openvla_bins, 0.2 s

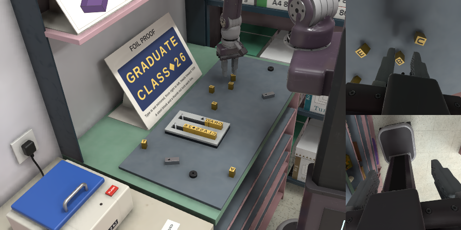R 723 -212 1219, 7 79 61, 93 17 -32, 94. L 226 -173 1579, 6 79 61, 96 -21 17, 30. Base. Camera 1783, -7 -79 -61

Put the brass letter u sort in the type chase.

128 128 128 128 128 128 255 139 116 148 129 142 140 82 128 128 128
